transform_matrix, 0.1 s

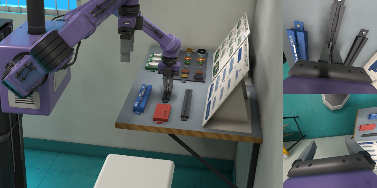R 387 -173 391, 0 0 -100, 0 100 0, 94. L 516 415 31, 0 0 -100, 100 -8 0, 14. Base. Camera 530 -1562 868, -6 91 -40, 100 8 3
right matrix: -1.000 0.000 -0.001 0.387 0.000 1.000 0.001 -0.173 0.001 0.001 -1.000 0.391; gripper: 0.094
left matrix: 0.075 0.997 0.000 0.516 0.997 -0.075 0.001 0.415 0.001 -0.001 -1.000 0.031; gripper: 0.014
base: 0.000 0.000 0.000

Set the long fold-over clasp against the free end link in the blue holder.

right matrix: -1.000 0.001 0.000 0.387 0.001 1.000 0.001 -0.173 0.000 0.001 -1.000 0.391
left matrix: 0.075 0.997 0.000 0.516 0.997 -0.075 0.001 0.415 0.001 0.000 -1.000 0.031; gripper: 0.000
